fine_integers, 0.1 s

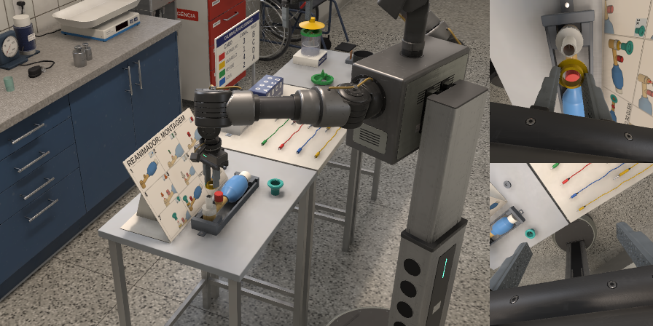R 586 -102 531, 0 0 -100, 0 -100 0, 110. L 442 447 158, 0 0 -100, 100 2 0, 29. Camera -876 1585 1265, 61 -60 -51, -70 -72 0
58603,-10207,53090,31416,-8,-3,11000,44202,44744,15835,21992,22383,-29,2903

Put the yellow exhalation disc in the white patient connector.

58658,-10262,53016,31415,-24,-3,11000,43421,46803,14709,22018,22411,3,2597
